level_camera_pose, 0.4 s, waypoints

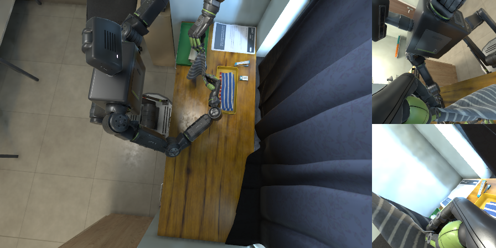R 106 956 462, -65 10 76, 76 0 65, 0, tips 15 37 125, 21 51 126, 4 52 126, -12 50 122, -28 52 109. L 61 756 502, 22 86 -45, 90 0 44, 0, tips 12 -39 125, 19 -48 125, 5 -49 125, -13 -47 122, -28 -49 109. Base. Camera 1922, 0 98 20, 100 0 0
R527739366435510576576500565000t500500500i500500500m500500500r500500500l500500500 L515689375522586455590500544000t500500500i500500500m500500500r500500500l500500500 B500500500

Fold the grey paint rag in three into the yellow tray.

Rt501520493i499488495m501492497r500498500l500497500 L515689375522587455590500544000t506474490i500511495m500506497r500499500
